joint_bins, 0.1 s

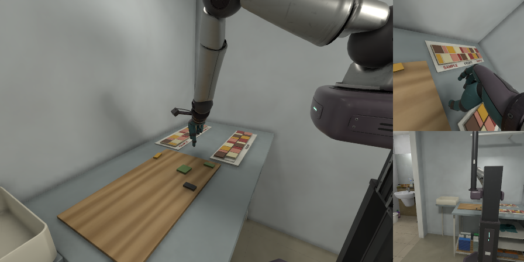R joints -21 75 -34 93 56 -5 11, 589 -128 879, 3 -4 -100, 63 -78 5, 39, tips 15 10 125, 15 84 126, 6 43 74, -10 40 66, -21 39 60. Torso joints 861. Base. Camera 211 548 1212, 44 -83 -35, -88 -48 2

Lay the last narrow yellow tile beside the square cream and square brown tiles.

117 144 106 112 118 158 172 103 128 128 128 128 128 128 128 128 128 128 128 128 128 128 128 126 128 128 128
